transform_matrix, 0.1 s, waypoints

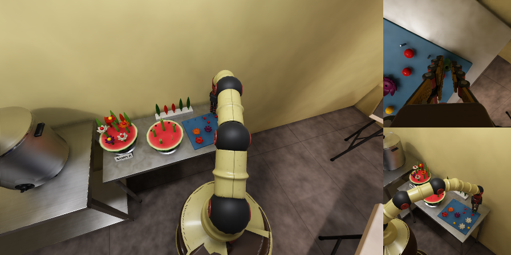R 614 -514 58, 0 -1 -100, 26 -97 1, 14. Camera 39 139 983, 47 -36 -81, -60 -80 0
matrix: 0.967 0.255 0.005 0.614 0.255 -0.967 -0.006 -0.514 0.003 0.007 -1.000 0.058; gripper: 0.014

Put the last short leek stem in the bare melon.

matrix: 0.967 0.254 0.007 0.610 0.254 -0.967 -0.005 -0.488 0.005 0.007 -1.000 0.118; gripper: 0.000
